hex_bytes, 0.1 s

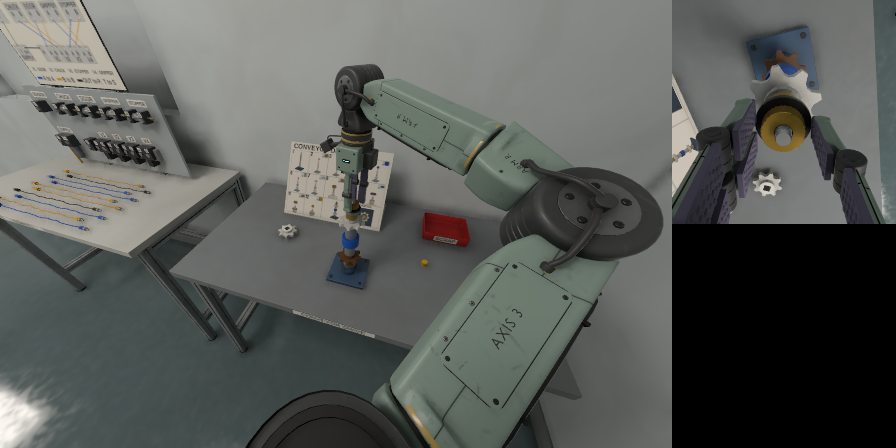R 42 319 471, 0 100 0, -50 0 -86, 40. Base. Camera 603, 0 65 76, 100 0 0

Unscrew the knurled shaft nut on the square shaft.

8008008007FB7F7A97A9A800800800
